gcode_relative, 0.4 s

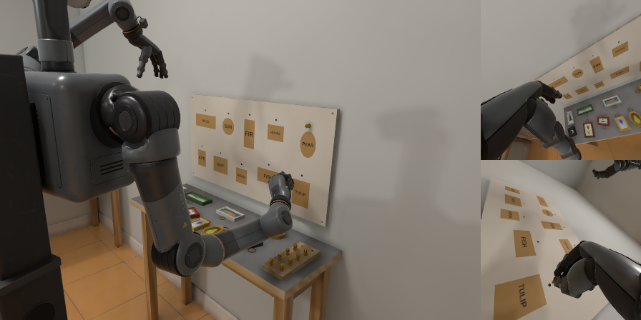R 639 -319 223, 98 -20 -10, 21 67 71, 0, tips 16 39 122, 24 56 125, 6 56 124, -14 43 56. L 503 169 585, 0 0 -100, -100 0 0, 96, tips 17 13 122, 29 -106 123, 6 -107 125, -18 -107 121. Base. Camera -380 -667 596, 85 46 -26, 48 -88 2

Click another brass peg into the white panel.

T1 G91 G1 X27.8 Y-2.9 Z5.8 A-2.8 B-8.2 C-0.6 S0.0
T1 M100 (thumb) 0.1 -0.6 1.8
T1 M100 (index) 0.0 -1.1 -0.1
T1 M100 (middle) 0.0 -1.0 0.0
